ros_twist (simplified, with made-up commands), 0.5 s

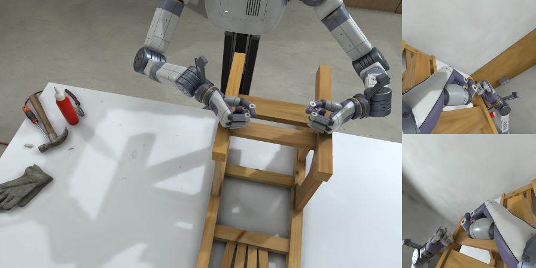R 580 109 1185, -12 99 -6, 99 12 1, 0, tips 34 65 102, 21 42 64, 5 40 64, -10 37 58, -22 37 54. L 542 223 1192, -12 -99 -3, -99 12 2, 0, tips 34 -65 102, 20 -42 64, 5 -40 64, -10 -38 58, -22 -37 54. Base. Camera 1133 70 1887, -54 -12 -83, -22 98 0

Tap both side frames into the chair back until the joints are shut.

right_twist: {linear: {x: 0.003, y: -0.001, z: -0.007}, angular: {x: 0.01, y: -0.02, z: 0.00}}
right_gripper: {position: 0.000}
right_thumb: {thumb_x: 0.000, thumb_y: 0.000, thumb_z: 0.000}
right_index: {index_x: 0.000, index_y: 0.000, index_z: 0.000}
right_middle: {middle_x: 0.000, middle_y: 0.000, middle_z: 0.000}
right_ring: {ring_x: 0.000, ring_y: 0.000, ring_z: 0.000}
right_little: {little_x: 0.000, little_y: 0.000, little_z: 0.000}
left_twist: {linear: {x: 0.002, y: 0.002, z: -0.004}, angular: {x: -0.01, y: -0.02, z: 0.00}}
left_gripper: {position: 0.000}
left_thumb: {thumb_x: 0.000, thumb_y: 0.000, thumb_z: 0.000}
left_index: {index_x: 0.000, index_y: 0.000, index_z: 0.000}
left_middle: {middle_x: 0.000, middle_y: 0.000, middle_z: 0.000}
left_ring: {ring_x: 0.000, ring_y: 0.000, ring_z: 0.000}
left_little: {little_x: 0.000, little_y: 0.000, little_z: 0.000}
cmd_vel: {linear: {x: 0.000, y: 0.000}, angular: {z: 0.000}}
